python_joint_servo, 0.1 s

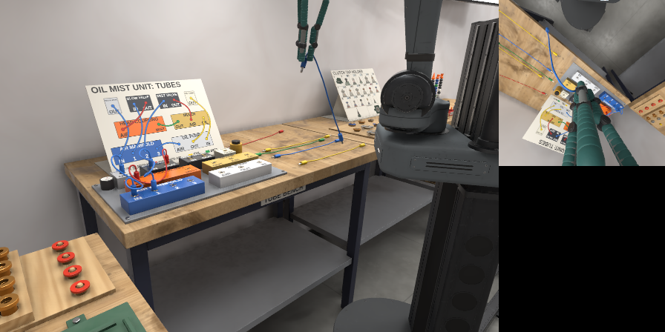R joints -68 77 -6 84 -47 119 82, 363 69 1175, 8 -13 -99, -72 67 -15, 15. Torso joints 715. Base. Camera 253 963 1184, 26 -91 -33, -96 -28 0
arm.servo_j([-1.183, 1.346, -0.108, 1.462, -0.825, 2.079, 1.436])
arm.gripper.move(0.015)
torso.move(0.715)
base.move(0.000, 0.000, 0.000)

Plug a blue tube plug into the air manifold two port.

arm.servo_j([-1.313, 1.154, 0.001, 1.386, -0.995, 2.140, 1.605])
arm.gripper.move(0.008)
